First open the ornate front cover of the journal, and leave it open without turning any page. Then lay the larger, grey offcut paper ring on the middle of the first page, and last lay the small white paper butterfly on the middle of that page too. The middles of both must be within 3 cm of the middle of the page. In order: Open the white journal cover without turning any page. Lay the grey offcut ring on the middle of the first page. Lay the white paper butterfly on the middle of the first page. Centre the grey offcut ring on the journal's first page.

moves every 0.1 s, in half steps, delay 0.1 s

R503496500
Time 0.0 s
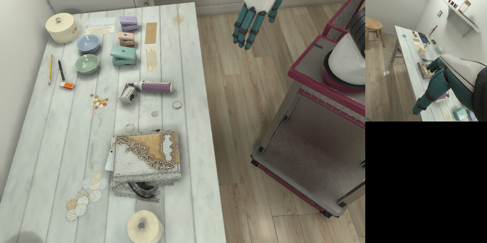C559 R537612383500600500434500425096t515488623i521606624m504606625r487607622e638519396

Rm500498500
Ri498500500m500481499r500489501
Ri496500500m500456485r500458494
Ri495500500m502445462r502437467
Rm502458456r503449447
Ri498500500m502482469r502477457
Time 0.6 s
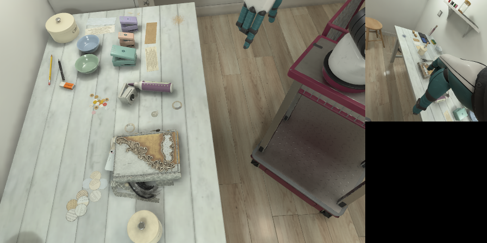C559 R537611383500600500434500425076t515488623i517605624m505553600r488551603e638519396

Rr501496479
Rm500499494r500499493
Rt500501500i500499500m500500495r500500495
R490514493498518497500t500512501i500489501
R469538478495546489500t500514501i500488501
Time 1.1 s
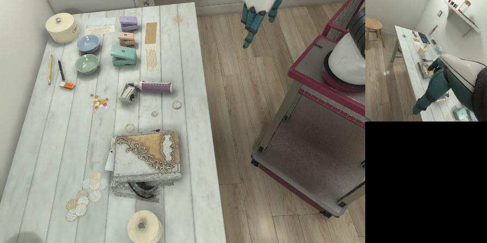C559 R537612383500600500433500426070t515489623i516604624m506544575r490540567e638519396

R455554468491566484500t500514499i499485495
R452556468491570484500t500511493i500486488
R454554469491568484500t501513485i501486483
R458550471492564486500t500510485i501490488
R461546473494560487500t500505491i500497494
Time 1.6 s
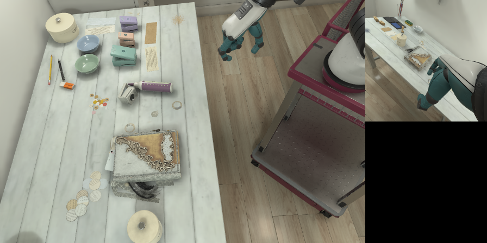C559 R525626375513599488404509475033t516512614i516578611m506544574r490540566e625518393

R468538476495550489500i499501500
R471534479494544492500t501507497i501495498m500500498r500500498
R473532480494544492500t500503498i500498500m501500500r500500499
R472532478494544492500t500505499i501494498m500500499r500500499
R469536478495546489500t500499500i500502501m500500501r500500501
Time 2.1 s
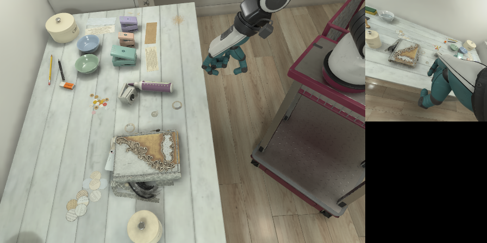C559 R517637369515596477404520518024t516519607i516574607m506544574r490540565e608519391

R468540479495550489500i500502500
R463546475494558487500
R459550473492566486500
R456556470491570484500
R455556468491572484500
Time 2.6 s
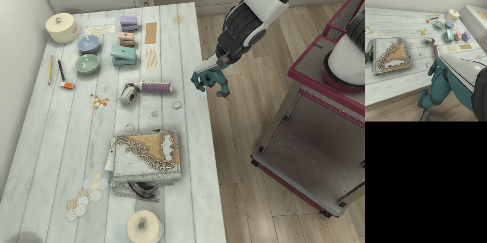C559 R506650361512592464428533561026t516518607i516575607m506544574r490540566e589523383

R454558466492572481500
R457556467491570484500
R457556467491570484500
R461554469491566484500
R466556473492558486500
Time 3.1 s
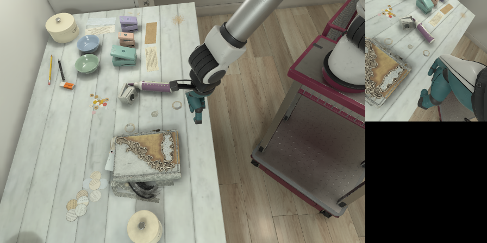C559 R493666352498588453486547587026t516518607i516575607m506544574r490540566e567536368

R470556475494550487500
R481552484495532493500
R490550493498516497500
R499530498500506500500
hold
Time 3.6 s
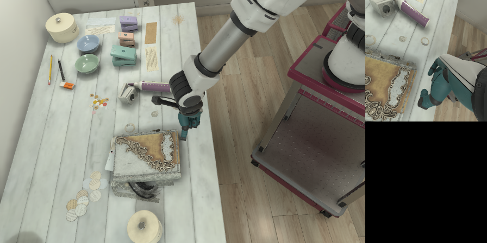C559 R487681347490587451518550585026t516518607i516575607m506544574r490540566e553549361

hold
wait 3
R503496500
R503494500
R504492499
hold
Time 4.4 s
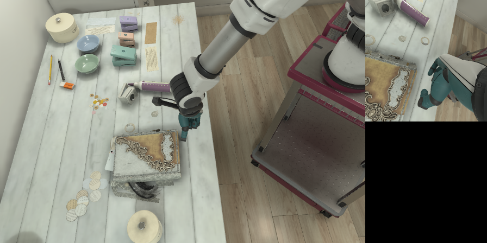C559 R487681347489587451518550585026t516518607i516575607m506544574r490540566e552550360

R503496500
hold
R499504498
R490522493
R482536488497500500500
R483534490
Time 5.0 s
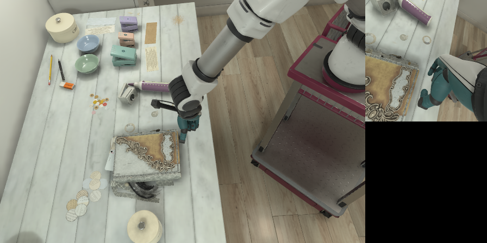C559 R485684346490587451518550585026t516518607i516575607m506544574r490540566e551552360

R484522494
R485510496
R483500497
R487496499
R492496499
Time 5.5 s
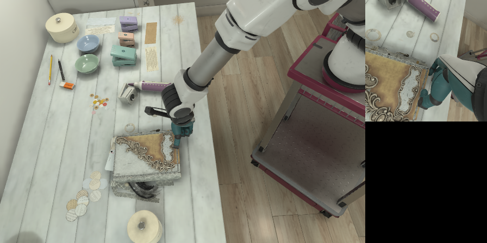C559 R480689345490586450518551584026t516518607i516575607m506544574r490540566e545558358

R497492500
R501486502
R503478500
R503472500
R503462498504498499500
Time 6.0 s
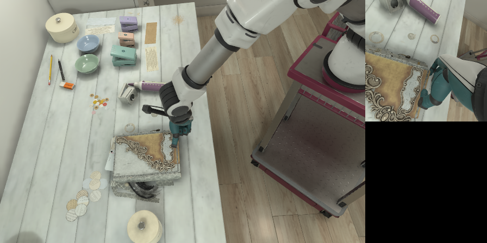C559 R479686344490586450518551584026t516518607i516576607m506544574r490540566e546557359

R503454493509498499500
R502448489513498498500
R503448483516498498500
R503444476519494496500
R504442468519492496500t500501499i500499500
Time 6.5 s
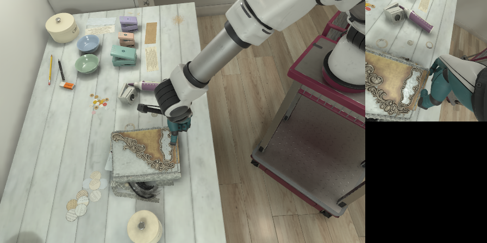C559 R480675342492591459517541589026t516518607i516576607m506544574r490540566e552553355

R504446465520490498500t500505499i500496499m500500499r500500499
R504450460522490497500t500510498i501491498m500500497r500500497
R501456457522492497500t501515496i502485495
R498462452522492499500t501513496i502487495m500500497r500500497e506520464
R497466448522490499500t502512496i502489495m500500497r500500497
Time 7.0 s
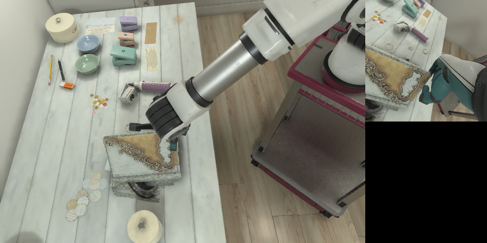C559 R480662333498597477510523597009t517530604i518565604m506544571r490540563e558554345

R497472443523490498500t501507499i501492498m500500497
R497478443523490498500t502508498i501493499m500500497r500500497
R498486442523488498500t501505499i500495501m500500497r500501497
R500496438520488500500t501506498i501495500m500500497
R502504434518490502500t501504499i501496500m500500497r500501497
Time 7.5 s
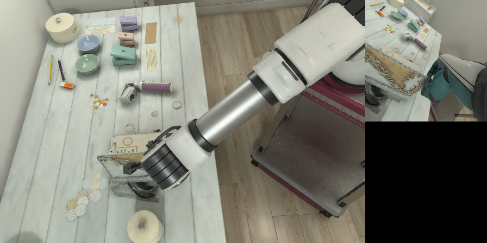C559 R479657318500600498500502600000t518539603i519557604m506544566r490541559e558563333

R506516432516490501500t500502501i500497501m500500497
R504526436513494501500t500501500i500498500m500500499
R505536438514496500500t500501500i500499500m500500501r500500501
R505542445514498500500t500500499i500500499m500500502r500500502
R505546452513500501500t500499499i500503499
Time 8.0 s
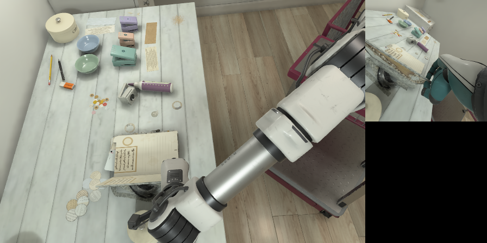C559 R480662301499599513494487599000t518538604i519557605m506544564r490541557e558579320

R505548462511500502500t500501499i500501500
R506544474510500500500t500500501i500502500
R505538479508500501500t499491502i498511502m500500503r500499502
R504536485506500501500t499487502i498514503m500500506r500499505
R505530487506500501500t499486502i498511503m500500506r500499506
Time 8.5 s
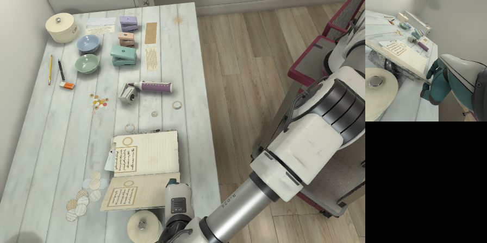C559 R480674293498597523494477597007t517532605i518565605m506544567r490541560e556599313

R507522490t499488501i499504501m500500505
R510516490503500500500t499493500i499500501m500500503r500500503
R514510492t500498499i500499500m500500502
R521506495t500503500
R535500494t501504500
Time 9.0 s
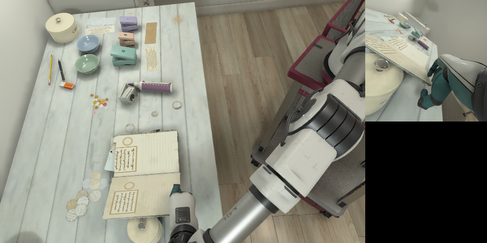C559 R483679290498597526494474596024t516519606i517571607m506544574r490540566e556607310

R540496494t500504500
R527496496t500502500
R510496500
hold
R501496502
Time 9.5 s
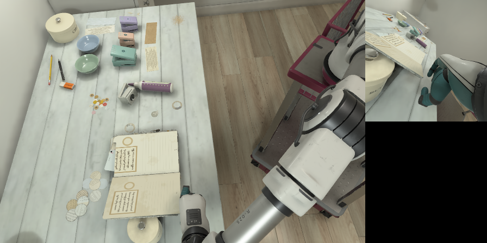C559 R488680289498597525494475597019t517523606i517571607m506544574r490540566e560601309

R502488506494500499500t500497500i500503500
R506468523482500498500
R511450539472502498500t499495500i499505500
R514450554471502501500e511372553
R509464565475502503500t500498500e509392555
R503478576483502504500
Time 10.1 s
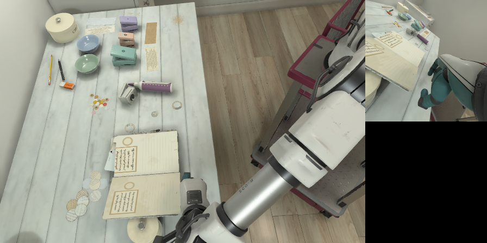C559 R490672296499600509495491599026t516518606i516576607m506544574r490540566e562580316

R499490584490504507500
R496502591495506511500
R495508599498506511500
R495512597500506510500
R495510597501506512500
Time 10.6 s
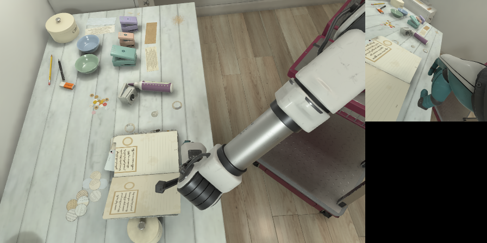C559 R489672319492600500499500600027t516518606i516576607m506544574r490540566e565563326

R494512602501508512500
R494512602501508512500e492486523
R494512602501506512500e489490523
R495512599501506512500e490494517
R495512597503506510500e488498514
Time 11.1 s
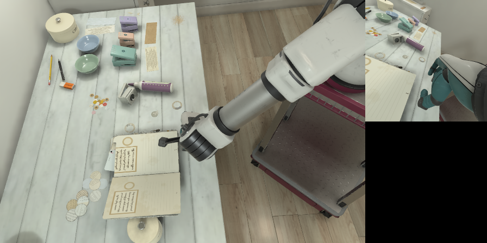C559 R486676346482598500505500600027t516518606i516576607m506544574r490540566e564558332

R495512597503506510500
R494514595501506512500
R494516588501506512500
R491524577501504509500
R489530564501502504500
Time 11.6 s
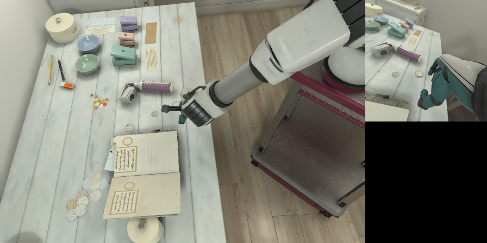C559 R483680371472596502511501599027t516518606i516576607m506544574r490540566e560559335

R488536553500502503500
R489540543
R487542536501500502500
R488538531
R494522519
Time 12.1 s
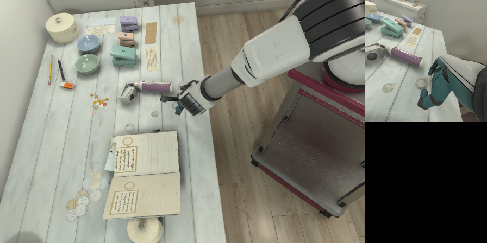C559 R479691385470595503512501599027t516518606i516576607m506544574r490540566e551568336

hold
hold
hold
R502498499
R500504497
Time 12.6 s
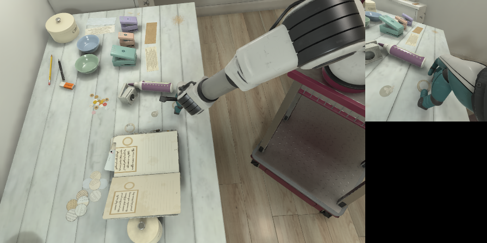C559 R478694387470595503512500599027t516518606i516576607m506544574r490540566e549571336

R499510498
R497512500
R497510500
R500506500
hold
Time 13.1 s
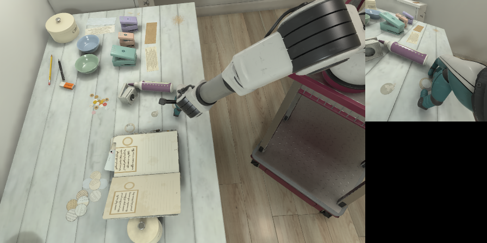C559 R477698387470595503512500599027t516518606i516576607m506544574r490540566e547574335

R503500500
hold
R502498499
Ri500500501
hold
Rt499499501
Rt500504500i500495500
hold
Rt501505500i501495500
hold
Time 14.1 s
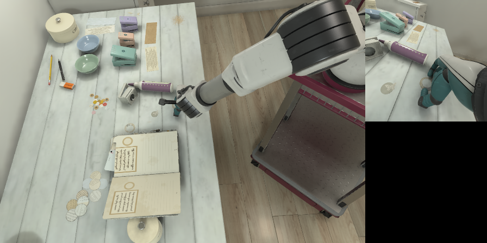C559 R477698387470595503512500599022t516521606i517572607m506544574r490540566e547574335

Rt500502500
hold
Rt499497500
Ri500499500m500500499r500500499
Rt500499500
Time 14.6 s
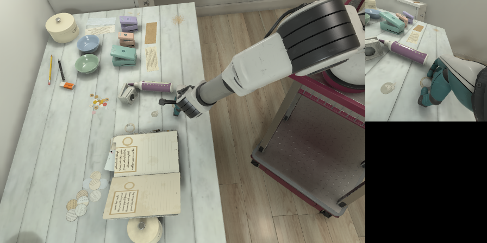C559 R477698387470595503512501599021t517521606i517570607m506544574r490540566e547574335

Ri500499500
Rm500500499
hold
R501498502
Rr500500499
Ri500499500
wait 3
R503496500
R503494500
R503492500t499500500
R502490499
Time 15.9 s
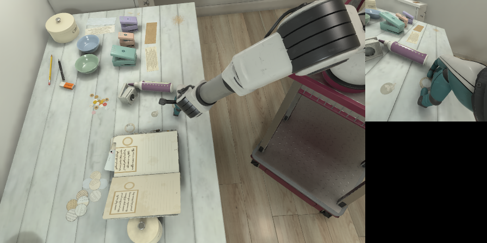C559 R477698387470595503512500599020t517521606i517569607m506544572r490540564e547574335

R502484499
R503480500
R503476500
R500472497
R495460486
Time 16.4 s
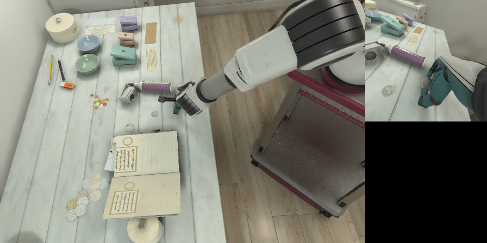C559 R477694387470595503512500599020t516521606i517569607m506544572r490540564e548572336

R490452473
R483456456501496502500
R477468443501490502500
R471480432500486500500t501501500
R467488423500484500500e503504490
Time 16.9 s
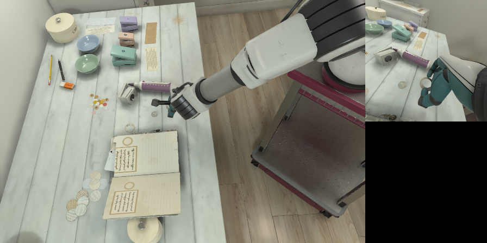C559 R472684376469595502507500600020t516521606i517569607m506544572r490540564e553566335

R465494417498482501500
R464494418498480501500
R464496415500480500500t499500500
R464498415501480502500
R469500422500482503500
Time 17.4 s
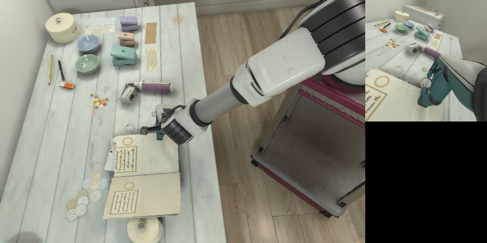C559 R462684354469595497490500599020t517521607i517569608m506544572r490540564e554569332

R470502430498484501500
R475506441500488500500i500499500
R481510452
R486514463498496501500e487526495
R492512479e489520498
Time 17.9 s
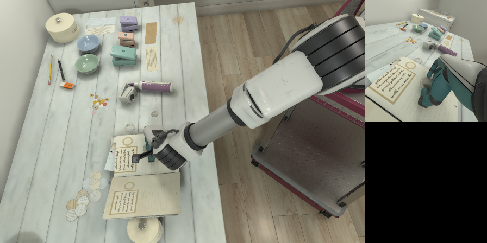C559 R455686337470595494480500598020t516521607i517569608m506544572r490540564e552576327

R499506491e493512497
R502500496t500499500i500501500e497506500
Rt499497500i499504500
Rt499495501i499505500
Rt500497500i500506500m500500501r500500501
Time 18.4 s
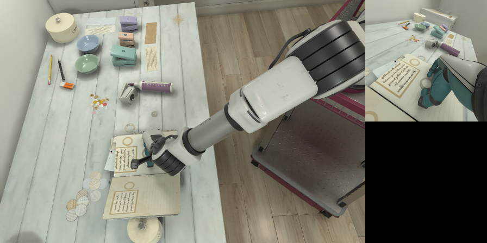C559 R454688335470595493479500598023t516519607i517572608m506544572r490540564e551579327

hold
Rm500500502r500500502
Ri500501500
Rt500501500
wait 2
R501490502
R502484506i500499500
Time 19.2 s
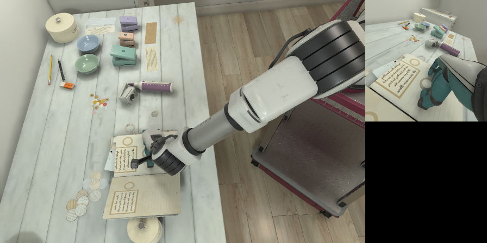C559 R454688335469595493479501598027t516518607i517577608m506544574r490540566e551579327

R505476528502498499500
R508472553504492495500t500504500i500496500
R511478573506486488500t500501500i500499500m500500499r500500499
R510488583507480483500t500504500i500495500m499500500r501500500
R511496591508478480500t500503500i500495500m500500501r500500501
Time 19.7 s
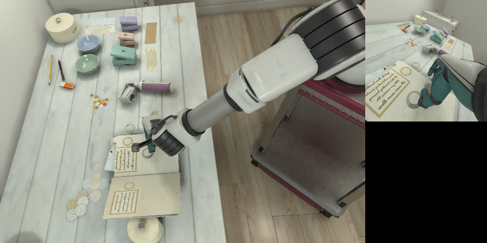C559 R456684347476597494472499596024t516520607i517574608m506544574r490540566e551572332

R511498591508476480500t501509500m500500501r500500501
R510500586509478481500i501495500
R509504585509480481500t500498499i500498499m500500499r500500499e475488555
R509516572507482485500e474496546
R507524559505488489500t501500500i500497500
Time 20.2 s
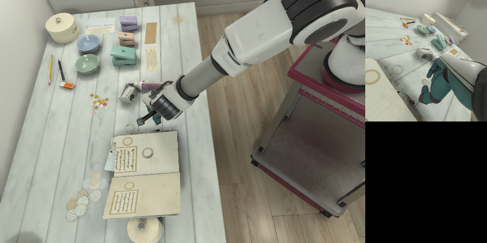C559 R458685371494600498453499588015t517525606i517567607m506544574r490540566e545566346

R507536544503492493500t500503500
R505542531t500504500m500500501r500500501
R504528517t500504500
Rt500499500m500501500r500500499
R503496500t501502500m500501500r500500499
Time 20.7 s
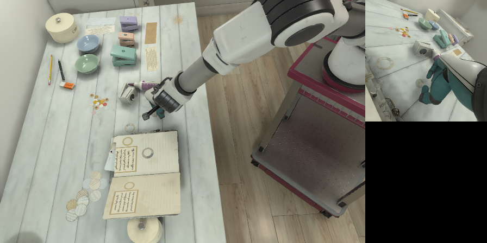C559 R459694380498600500448499586011t517528606i517565608m506543574r490540566e540571349

Rt500499500i500499500m500500499
R502498499
R502506499t500500499
R503514500t500501500
R503516500498498501500m500500501
R502510499m500501500
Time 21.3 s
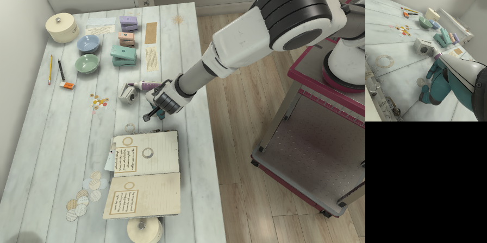C559 R459697380498600500448499586010t517528606i518564608m506543573r490540565e540572349

R503506500t500501500m500500501r500500501
R503504500
hold
hold
Ri500501501
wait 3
Rt500501501
R504498499t500505501i500496501
Rt500505500
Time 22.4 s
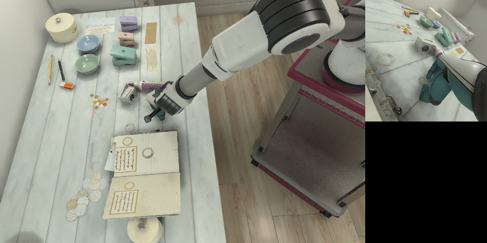C559 R459698379498600499448500585009t517530606i518564607m506543574r490540566e539574348

Ri500495500
Ri500495500
R502498499t500501500i500495500
Rt500497500i500495500
Rt500498500i500499500
